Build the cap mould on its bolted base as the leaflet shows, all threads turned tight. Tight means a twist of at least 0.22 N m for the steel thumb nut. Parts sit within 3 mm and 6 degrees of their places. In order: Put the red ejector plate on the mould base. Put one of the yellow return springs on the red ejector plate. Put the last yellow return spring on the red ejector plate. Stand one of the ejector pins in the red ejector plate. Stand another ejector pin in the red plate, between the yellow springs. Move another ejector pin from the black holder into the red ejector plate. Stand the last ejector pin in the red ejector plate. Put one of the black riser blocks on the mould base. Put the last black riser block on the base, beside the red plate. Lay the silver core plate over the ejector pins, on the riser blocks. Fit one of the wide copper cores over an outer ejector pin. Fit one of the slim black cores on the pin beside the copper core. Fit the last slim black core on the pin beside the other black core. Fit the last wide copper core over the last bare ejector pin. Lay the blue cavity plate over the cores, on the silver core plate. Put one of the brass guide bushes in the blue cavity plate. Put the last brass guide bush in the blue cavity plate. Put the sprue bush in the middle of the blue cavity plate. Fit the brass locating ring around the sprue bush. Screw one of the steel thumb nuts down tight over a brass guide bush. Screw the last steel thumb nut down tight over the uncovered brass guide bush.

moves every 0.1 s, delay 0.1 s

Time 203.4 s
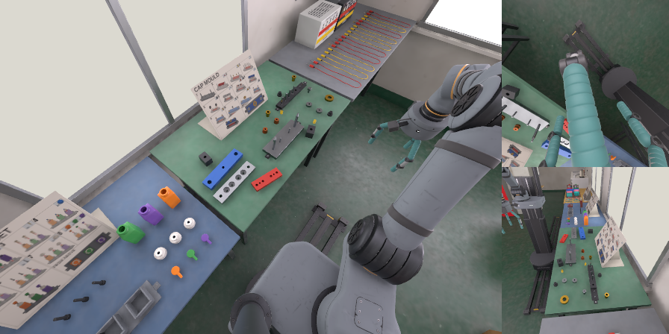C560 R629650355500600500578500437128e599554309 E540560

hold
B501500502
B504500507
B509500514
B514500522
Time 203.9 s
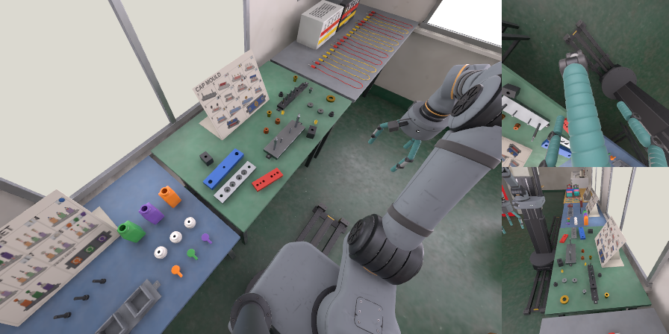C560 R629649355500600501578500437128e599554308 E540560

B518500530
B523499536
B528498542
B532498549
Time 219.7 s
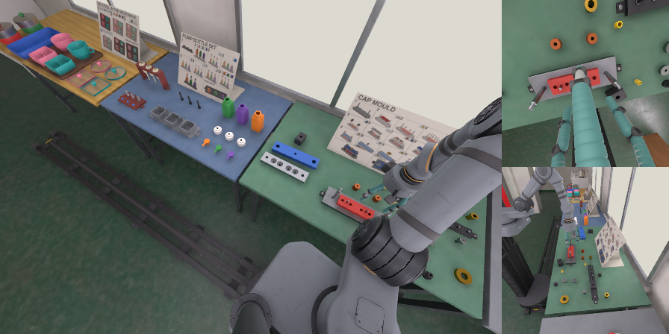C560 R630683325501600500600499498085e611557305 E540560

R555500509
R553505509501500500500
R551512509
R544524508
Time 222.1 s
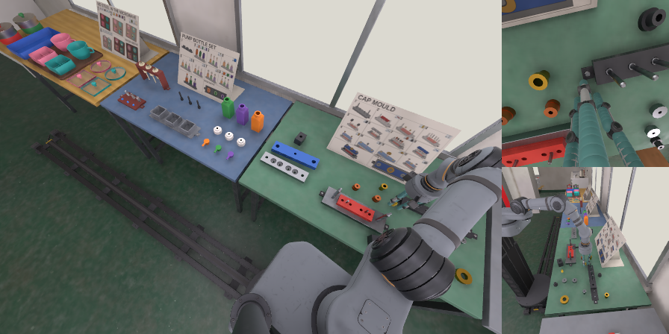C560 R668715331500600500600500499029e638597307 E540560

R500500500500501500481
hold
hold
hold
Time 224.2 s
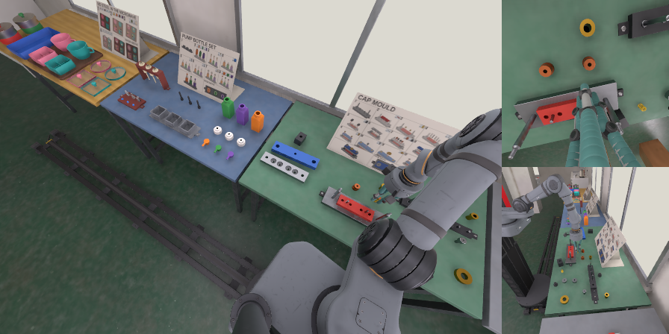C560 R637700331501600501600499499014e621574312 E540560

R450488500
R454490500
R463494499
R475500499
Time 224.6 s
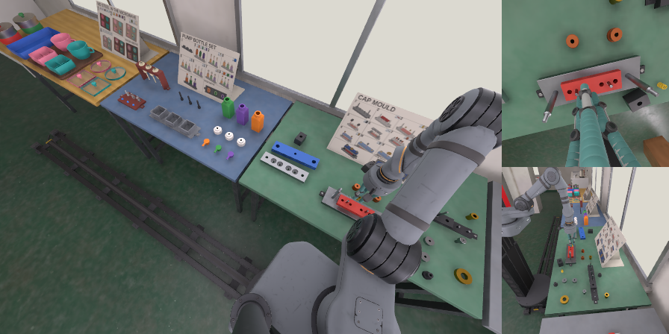C560 R616695330502600501600498499014e607566316 E540560

R488507500
R496508500
R499505500
hold
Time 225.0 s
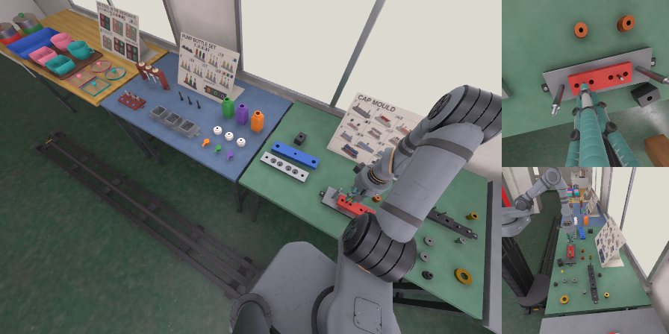C560 R610698330501600500600499498014e602566318 E540560

hold
hold
R500501501
R500503501
R500504500
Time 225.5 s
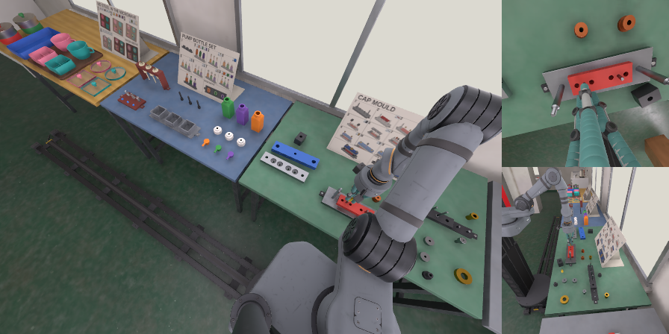C560 R610698330501600501600499498014e603567319 E540560

R500504499
R500505500
R500505500
R500505500499500500500
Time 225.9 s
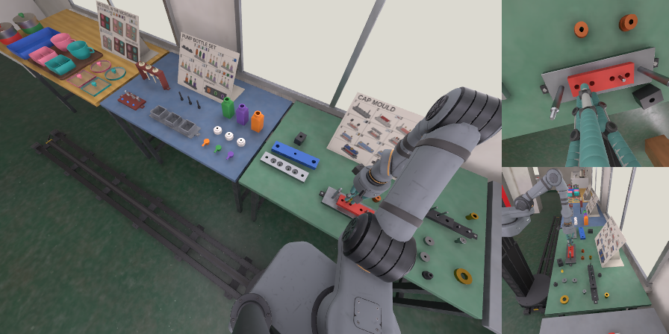C560 R610700330501600501600499499014e603569320 E540560

R499505500
R500505500
R500504500
R500504500
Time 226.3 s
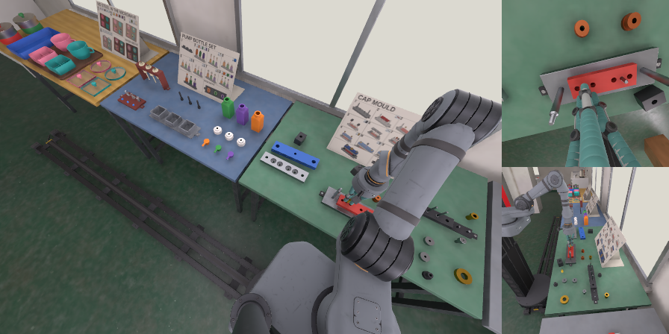C560 R610702330501600500600499498014e603571321 E540560

R500505500
R500505500
R500505500
R500504500
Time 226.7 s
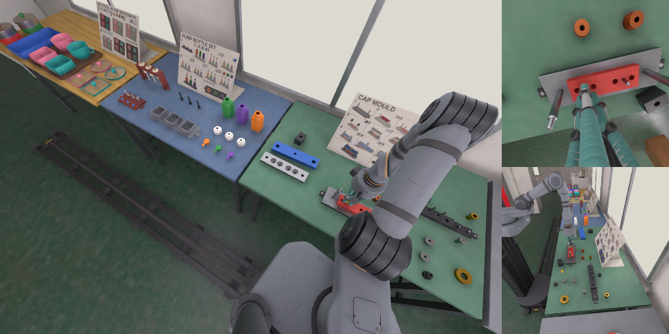C560 R610704330501600500600499498014e604573321 E540560

R500503500
R500502500
hold
hold
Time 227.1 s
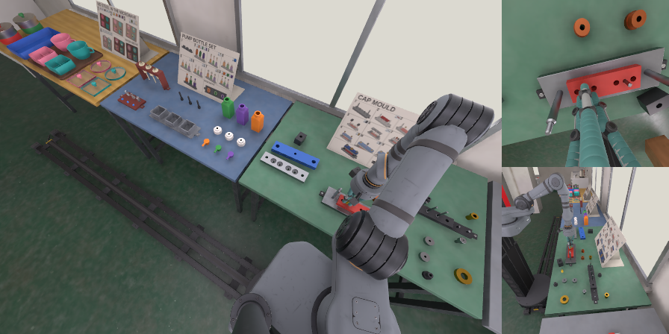C560 R610706330501600500600499498014e604574322 E540560

R500500500500500500515
hold
hold
hold
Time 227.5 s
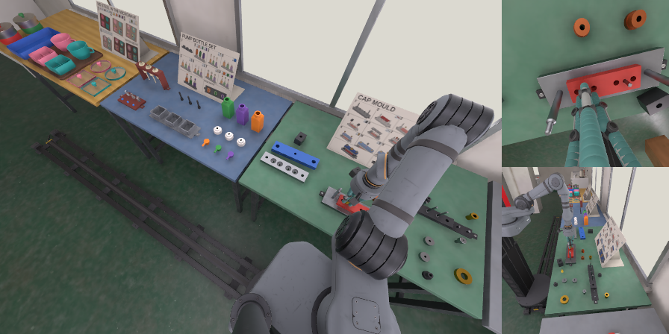C560 R610706330501600500600499498020e604574321 E540560

hold
hold
R500499500
R500496500
R500490500
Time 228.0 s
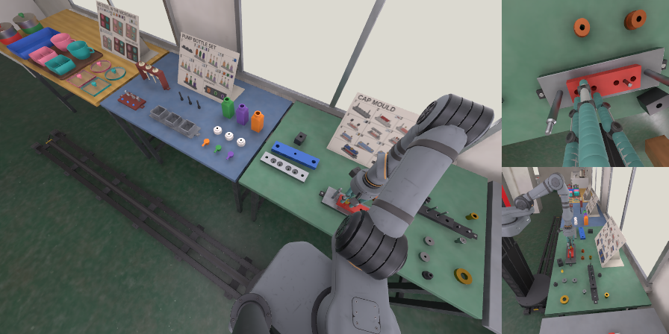C560 R610706330501600500600499498029e604574321 E540560

R500480500
R501471499
R505462494
R511457487
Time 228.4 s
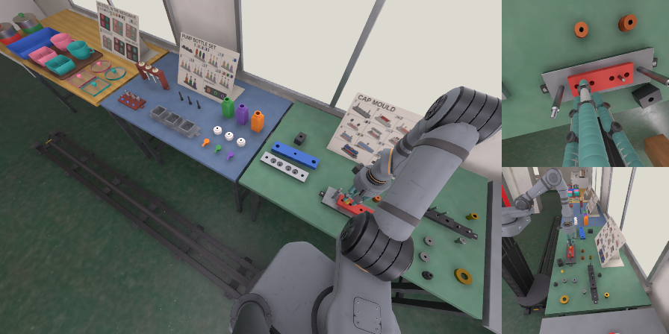C560 R611697330501600500600499498029e602566318 E540560

R521464477
R530476468
R536489463499500501500
R538498461
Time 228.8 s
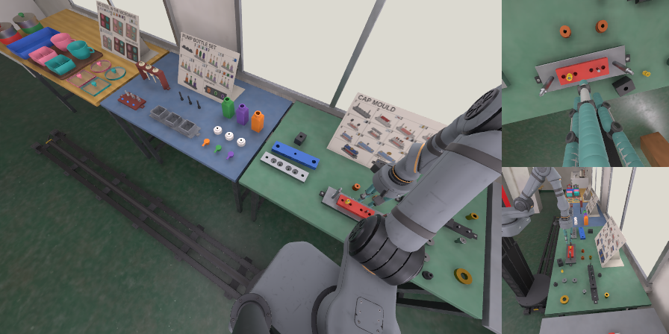C560 R619682321501600500600499499029e605553304 E540560

R538501460500500501500
R537501460
R537501460
R537503461
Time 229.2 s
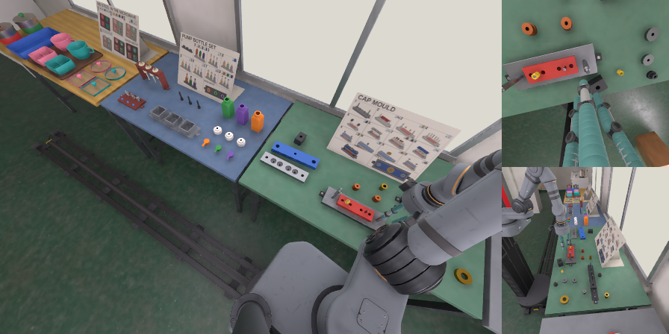C560 R636682304500600500600500499029e619553291 E540560

R536510463
R534519466
R526531474
R516539483
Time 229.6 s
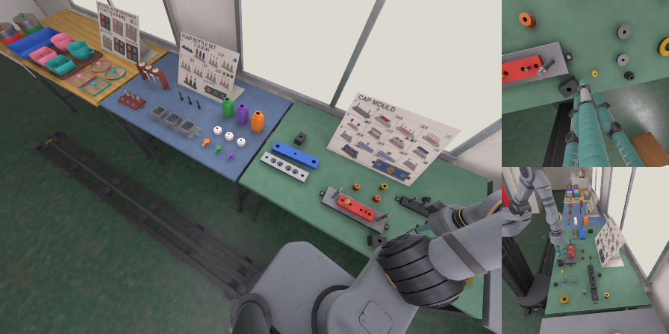C560 R652686288500600500600500499029e634557279 E540560

R507536492
R502528498
R500519500
R500512500
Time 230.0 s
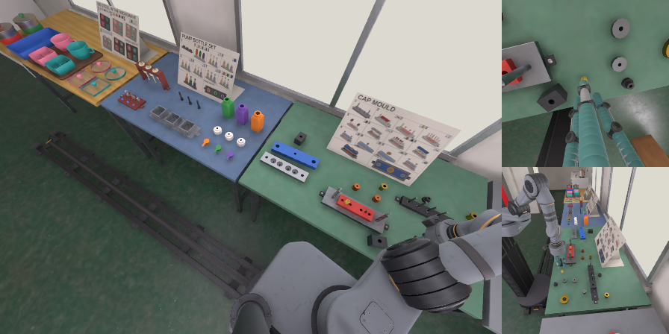C560 R657701283499600500600501499029e645570278 E540560

R500506500
R500502501
hold
hold
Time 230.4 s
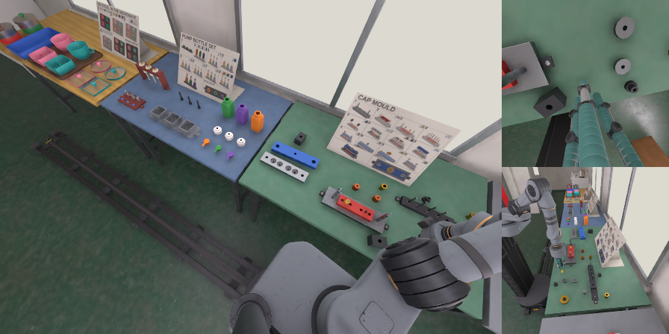C560 R657705283500600500600500499029e647573279 E540560

R500503500
R500508500
R500514500
R500517500
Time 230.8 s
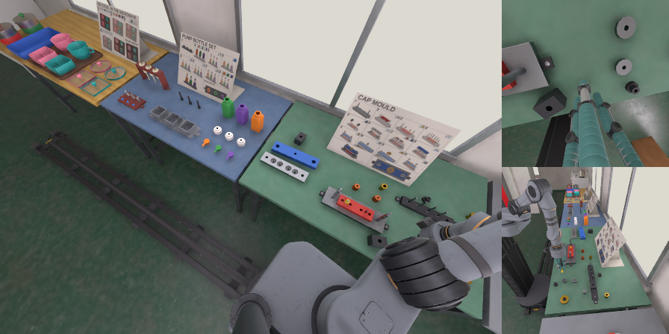C560 R657707283500600500600500499029e647575280 E540560

R500516500
R500512500
R500509500
R501506500
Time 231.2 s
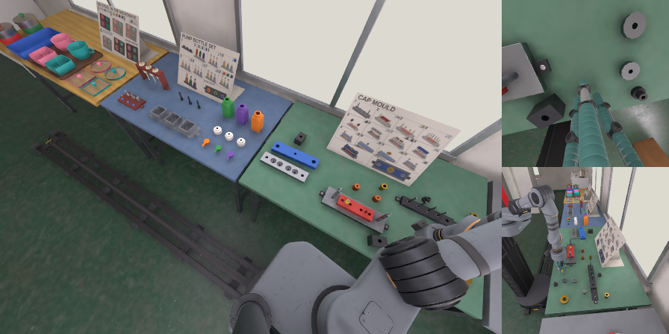C560 R657713283500600500600500499029e650581280 E540560

R500503500
hold
hold
hold
